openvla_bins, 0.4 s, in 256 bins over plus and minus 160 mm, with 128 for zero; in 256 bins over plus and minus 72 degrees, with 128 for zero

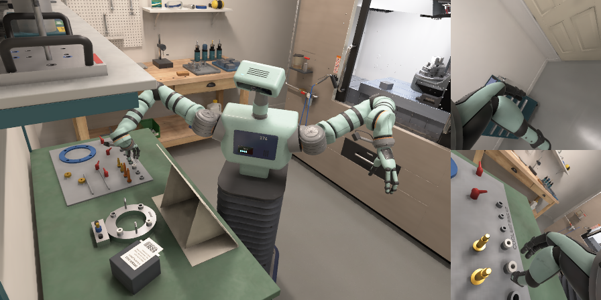R -455 46 1514, -5 86 50, 26 -48 84, 36, tips 12 15 104, 20 64 105, 5 64 105. L 512 106 1020, -5 86 50, -20 -50 84, 81, tips 13 10 103, 18 -89 104, 3 -90 105. Base. Camera 882, 5 -86 -50

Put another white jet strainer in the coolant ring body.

128 130 129 128 128 128 114 128 128 128 128 128 128 128 128 128 128 128 128 128 128 128 255 128 128 128 128 128 128 128 128 128 128 128 128
